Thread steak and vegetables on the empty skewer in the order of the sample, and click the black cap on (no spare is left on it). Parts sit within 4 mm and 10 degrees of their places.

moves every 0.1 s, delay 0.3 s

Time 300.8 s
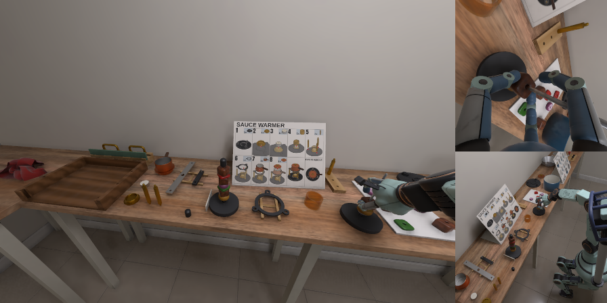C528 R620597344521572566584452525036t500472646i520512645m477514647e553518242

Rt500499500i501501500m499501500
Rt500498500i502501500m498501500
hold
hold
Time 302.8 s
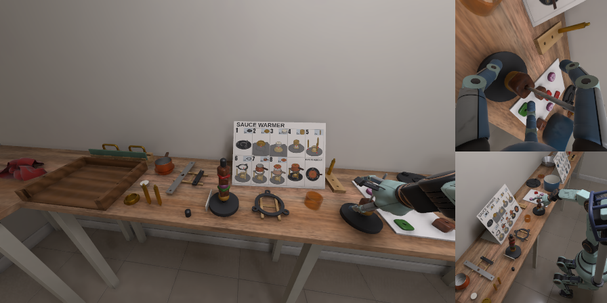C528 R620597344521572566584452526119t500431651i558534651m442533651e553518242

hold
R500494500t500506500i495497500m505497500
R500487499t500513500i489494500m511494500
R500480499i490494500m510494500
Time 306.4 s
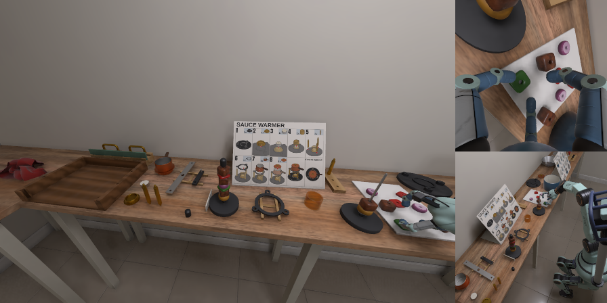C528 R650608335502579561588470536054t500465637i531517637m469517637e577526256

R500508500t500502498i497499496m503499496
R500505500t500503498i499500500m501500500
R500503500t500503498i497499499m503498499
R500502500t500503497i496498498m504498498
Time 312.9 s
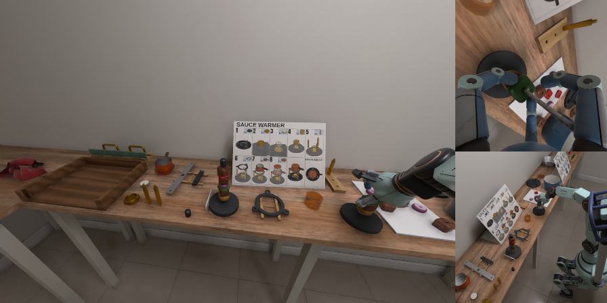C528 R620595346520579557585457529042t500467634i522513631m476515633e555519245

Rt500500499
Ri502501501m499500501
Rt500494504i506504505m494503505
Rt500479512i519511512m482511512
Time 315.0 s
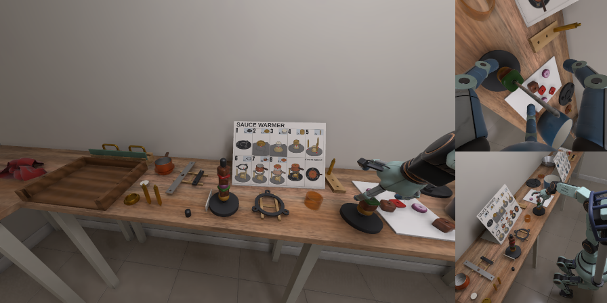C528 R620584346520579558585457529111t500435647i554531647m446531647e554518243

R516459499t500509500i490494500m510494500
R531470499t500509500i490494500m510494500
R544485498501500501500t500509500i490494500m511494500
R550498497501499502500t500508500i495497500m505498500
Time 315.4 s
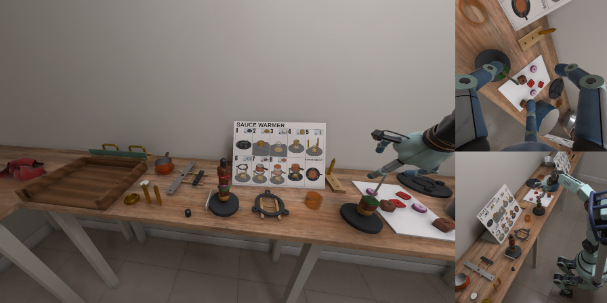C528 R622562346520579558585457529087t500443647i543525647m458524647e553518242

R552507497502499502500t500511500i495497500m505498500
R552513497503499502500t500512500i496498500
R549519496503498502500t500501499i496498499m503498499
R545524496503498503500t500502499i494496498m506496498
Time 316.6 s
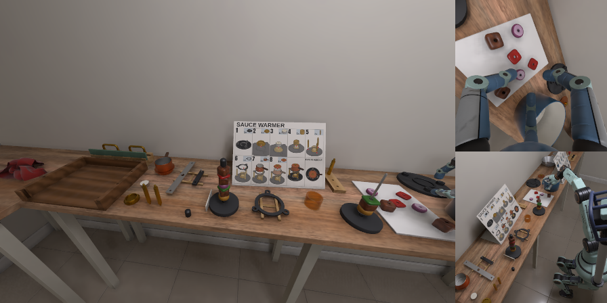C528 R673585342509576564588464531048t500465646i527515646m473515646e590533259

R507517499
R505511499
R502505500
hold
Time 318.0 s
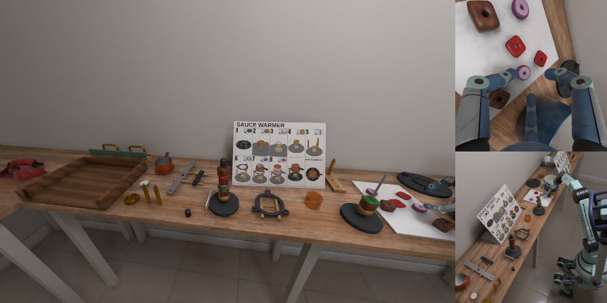C528 R680602345508576565588464531052t500465647i529517646m471517646e600541263

R500514506t500501500
R500511502t500504499i496497499m504497499
R501508500t500503500i498499500m502499500
Rt500503499i496498499m504498499
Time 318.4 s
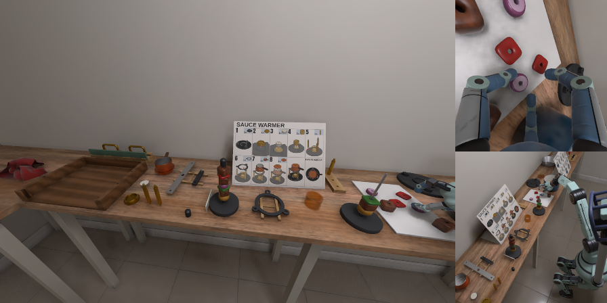C528 R681609352508576564588464531052t500465647i529517646m471517646e603546267

R500501500t500499500i501500500m499500500
Rt500503500i498499500m502499500
R500501500t500503500i497498500m503498500
Ri498499501m502499501
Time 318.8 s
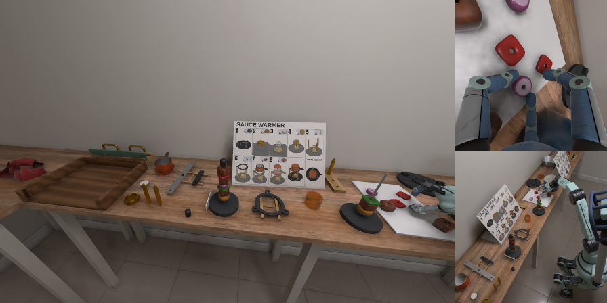C528 R681612353508576565588464531046t500469646i527515646m473516646e603547268

Ri498499499m502498499
Ri498499499m502498499
R500501500t500503499i497498499m504497499
hold
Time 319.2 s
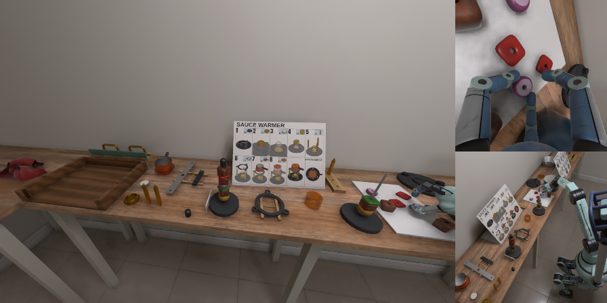C528 R681612353508576565588464531042t500471646i524514646m475515646e603547268

R500501500
hold
R500501500t500503500
Rm502496499
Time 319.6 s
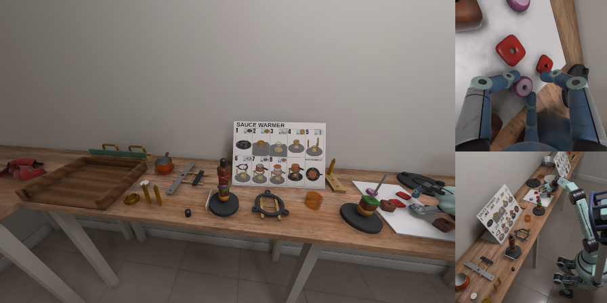C528 R681613353508576565588464531039t500471646i522512645m476515646e603547268

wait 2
R500496501
R500490500
R500482500
R499475500
R497467499
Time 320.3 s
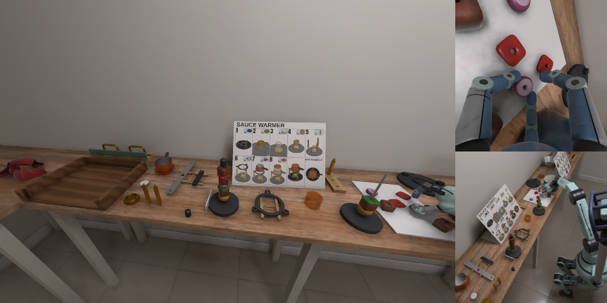C528 R681612353508576565588464531038t500472647i521512645m476515646e603547268

R494462498
R488458496
R483456495
R477458493500501500500
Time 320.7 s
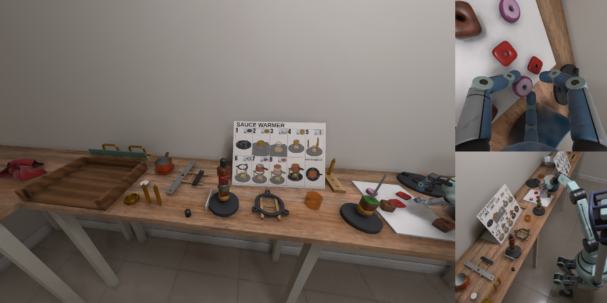C528 R681602353508576565588464531038t500471647i521512645m476514646e602545266

R472462492
R466466490500501501500
R463470488500501501500
R461474488500501500500
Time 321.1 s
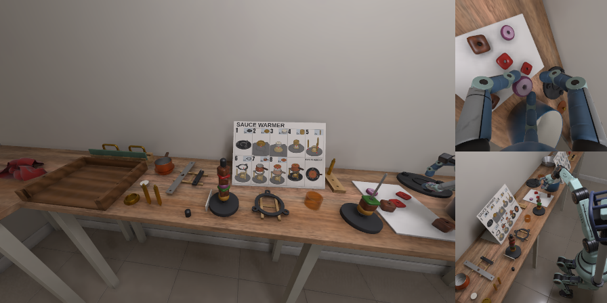C528 R674583350509576565588464530038t500471647i521512645m476514646e594538263

R459476488499501500500
R457479487499501500500
R457482487
R457485487500501501500
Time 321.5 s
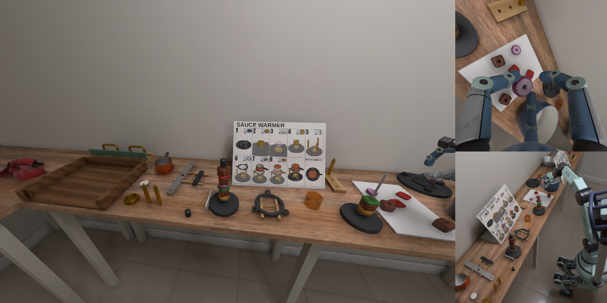C528 R658569346510575565589464528038t500471647i521512645m476514646e579527256

R458489487
R461494488
R466497490499500500500
R473499492
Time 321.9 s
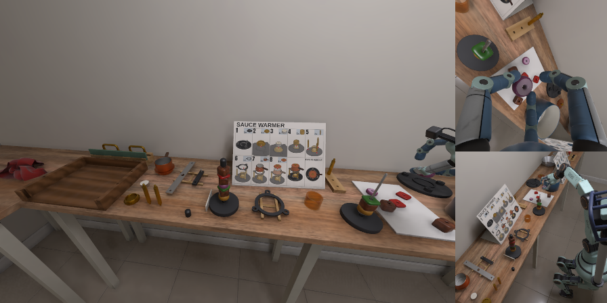C528 R639561340511575565589464527038t500471647i521512645m476514646e562520247

R478499493
R485500495
R490500497
hold
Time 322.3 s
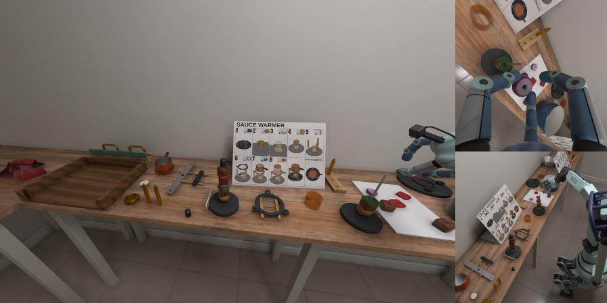C528 R624559335512575565589464526038t500471647i521512645m476514646e550517239

R499500500
hold
hold
R501500504
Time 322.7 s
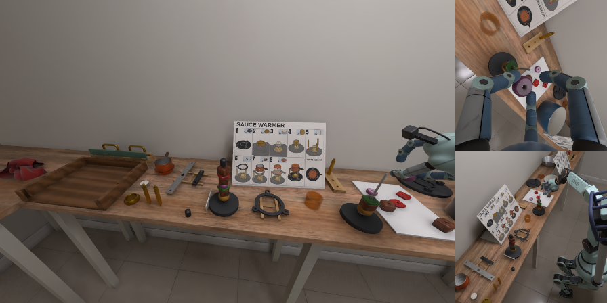C528 R619559334511576564589464527038t500471647i521512645m476514646e546517236

R501501510
R502502516
R502503519501500499500t500503499m501496499
R502505517
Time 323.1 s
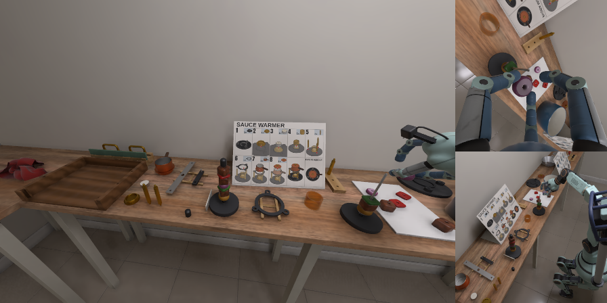C528 R619559335511576564589464527038t500471647i521512645m476514646e547517236

R502506514501500499500
R502508509
R501510504
R500511501
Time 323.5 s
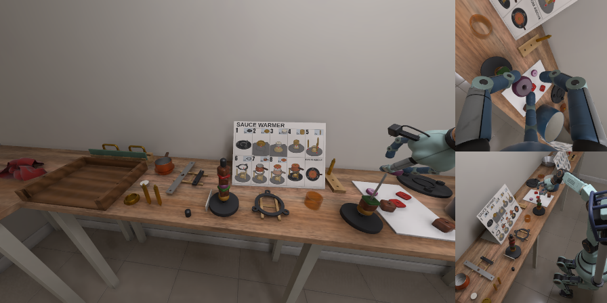C528 R620561343512575565589463527038t500472647i521512645m475514646e551517240

R499513500m504497499
R499518500
R500522500500500498500
R500528500499500496500
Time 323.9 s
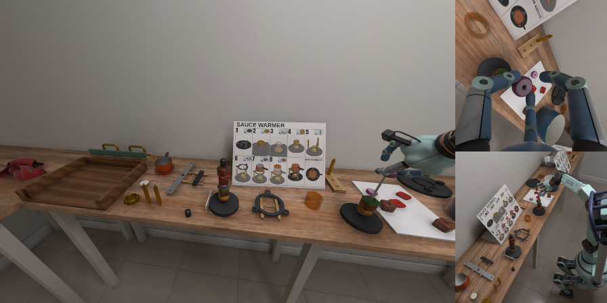C528 R620565345512575565589463526038t500472647i521512645m474513646e552518241

R499531500499500494500
R499529500499500494500
R499526500500500495500t500504499i498499500m503498499
R499522500
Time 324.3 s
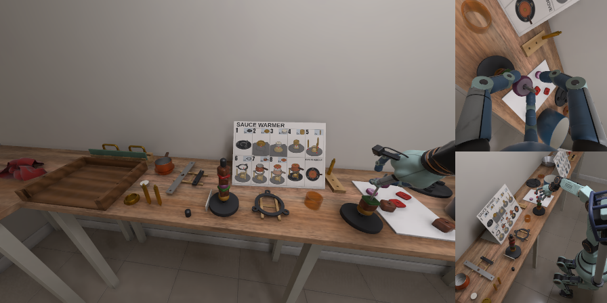C528 R620576345515575565587459527038t500472647i521512645m475513646e552518241

R499517500
R500512500
R500508500t500502499
R500504500t500501500m501499500
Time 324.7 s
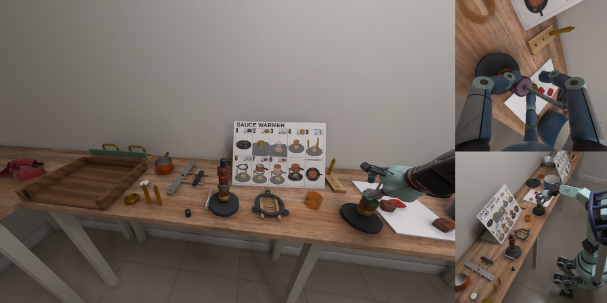C528 R620587345519574564585454527035t500473646i520511645m476513646e552518241

Rt500499500i501501500m499500500
Rt500496500i503502500m497501500
Ri504502500m497501500
R500499500
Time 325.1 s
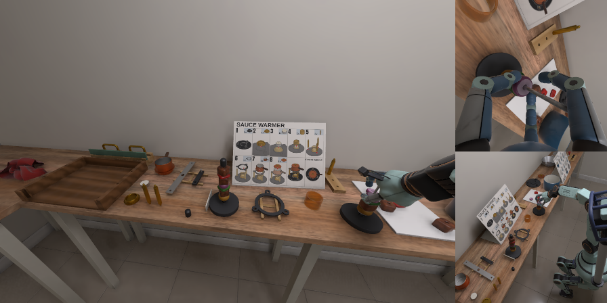C528 R620590345519574564585454527035t500473646i520511645m476514646e552518241

Rt500498500i504502500m498501500
Ri504503501m498501500
Ri504503501
Rt500499500i503502501m499501500
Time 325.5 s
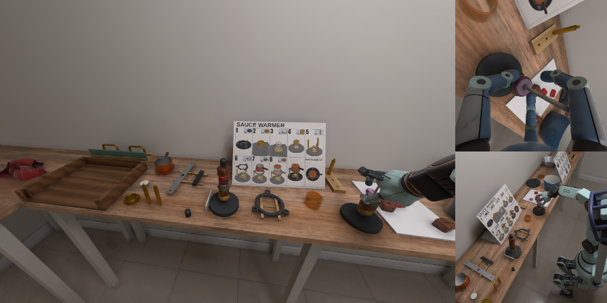C528 R620590345519574564585455527043t500469646i523513645m474515646e552518241

hold
hold
R500494500i501501500
R500487500m499500500
R500479499
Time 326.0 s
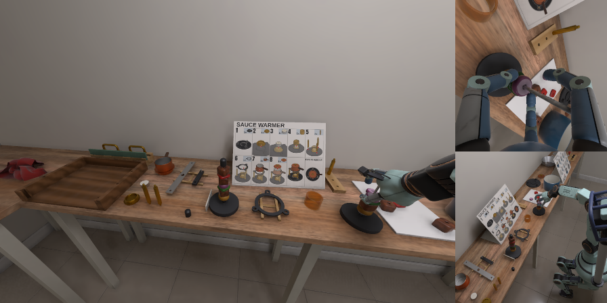C528 R620590345519574564585455527049t500467646i528516646m472516646e552518241

R500473500
R500465500
R501458500
R501453500
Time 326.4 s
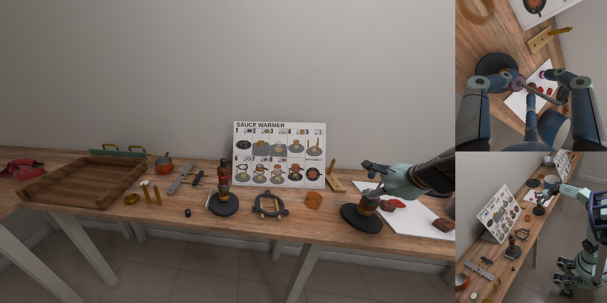C528 R620583344519574564585454527050t500467646i528517646m471516646e551517240

R505453500
R520467499499501500500
R536485499499501501500
R542508499500501503500
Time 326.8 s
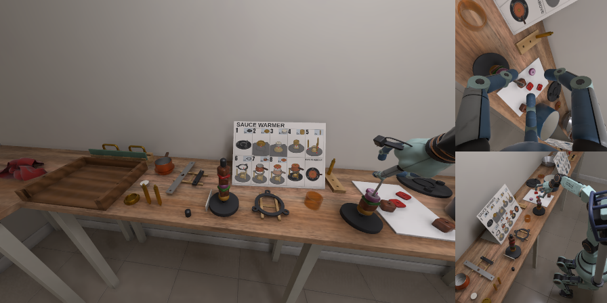C528 R620564345519574564585455527050t500467646i528517646m471516646e550517239

R540525498500502504500
R532536499500503505500
R524543499500504505500
R517546499500503505500
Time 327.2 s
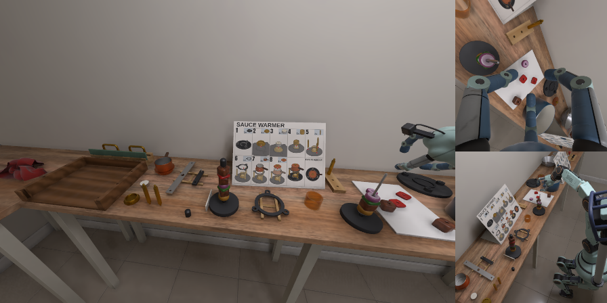C528 R635561344518575563587458526050t500467646i528517646m471516646e557519245

R512547499500503505500
R509543500500502504500
R508537500500501503500
R507530499500501501500
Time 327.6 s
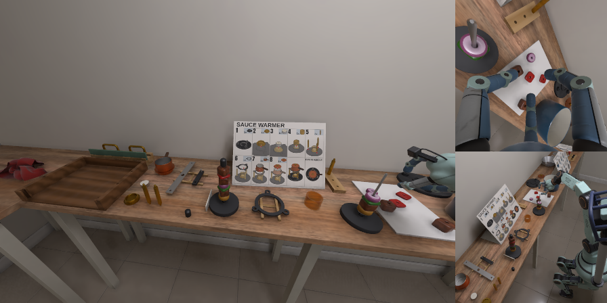C528 R645580343514577562591465522050t500467646i528517646m471516646e566522251

R505524499
R503516500
R502511500
hold
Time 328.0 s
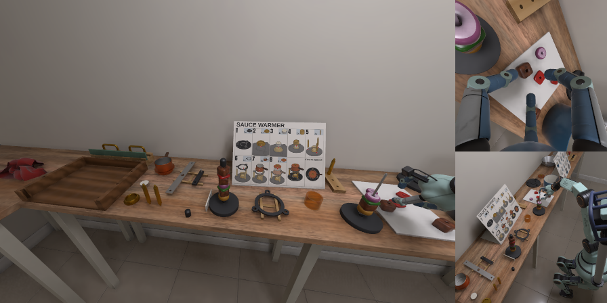C528 R648595343513577562593468520050t500467646i528517646m471516646e571524254

R500501500
hold
hold
R501502504
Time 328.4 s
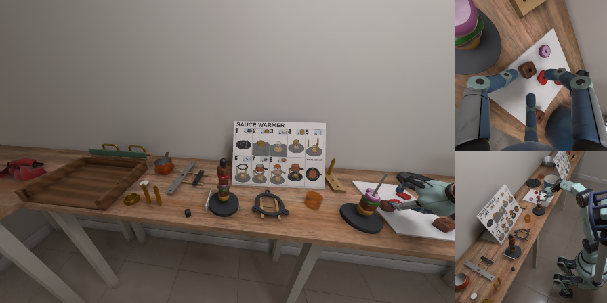C528 R649599343513577562593468520050t500467646i528517646m471516646e572525255

R503504509
R504508515
R505511518
R504513519
R504514516
